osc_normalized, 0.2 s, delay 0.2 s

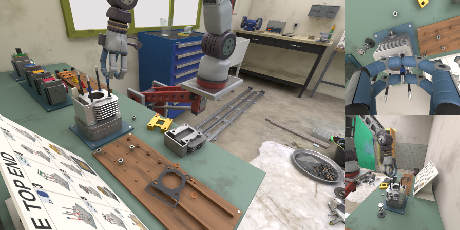R 180 -528 214, -5 -22 -98, 97 -24 0, 0, tips 19 -7 131, 18 7 131, -18 11 131, -18 -11 131. Camera 717 -840 445, -53 66 -53, 75 66 7

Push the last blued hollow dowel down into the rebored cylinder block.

[0.000, 0.000, -0.025, 0.000, 0.000, 0.000, 1.00, 0.000, 0.000, 0.000, 0.000, 0.000, 0.000, 0.000, 0.000, 0.000, 0.000, 0.000, 0.000]
